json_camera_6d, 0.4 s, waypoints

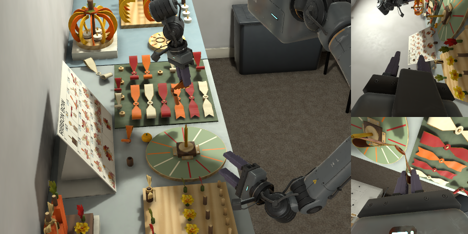R 35 -128 1967, 20 83 52, -55 -34 76, 13. L 146 133 1558, -62 -50 61, -18 84 50, 49. Base. Camera 1255, -2 -80 -60
{"right": {"position": [0.035, -0.128, 1.967], "rotation": [-0.813, 0.434, -0.389, -0.548, -0.343, 0.763], "gripper": 0.013}, "left": {"position": [0.146, 0.133, 1.558], "rotation": [0.764, -0.201, 0.613, -0.182, 0.844, 0.504], "gripper": 0.049}, "base": [0.000, 0.000, 0.000]}

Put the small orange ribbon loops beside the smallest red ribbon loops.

{"right": {"position": [-0.005, -0.099, 1.870], "rotation": [-0.436, 0.588, -0.682, -0.892, -0.181, 0.414], "gripper": 0.010}, "left": {"position": [0.138, 0.125, 1.568], "rotation": [0.780, -0.389, 0.490, -0.007, 0.778, 0.629], "gripper": 0.049}, "base": [0.000, 0.000, 0.000]}
